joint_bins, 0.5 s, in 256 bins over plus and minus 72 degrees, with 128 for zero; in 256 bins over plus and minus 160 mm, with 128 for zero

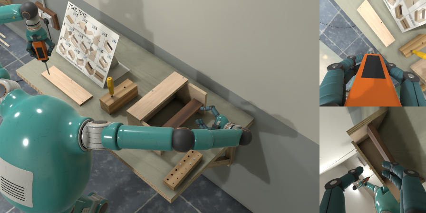R joints 76 99 -97 55 18 98 -91, 445 -509 152, 31 92 -24, -55 -4 -84, 42, tips 0 -30 145, 12 29 147, -12 29 147. L joints 149 89 -80 122 -45 105 11, 315 220 337, -1 -1 -100, 50 -87 0, 35, tips 0 26 144, 12 -26 146, -12 -26 146. Torso joints 416. Base. Camera -685 -941 1605, 57 32 -76, 46 -88 -3

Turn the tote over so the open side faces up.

100 110 133 119 147 147 63 86 128 128 128 128 128 128 128 128 128 128 128 128 128 128 128 128 40 128 128 128 128 128 128 128 128 128 128 128 128 128
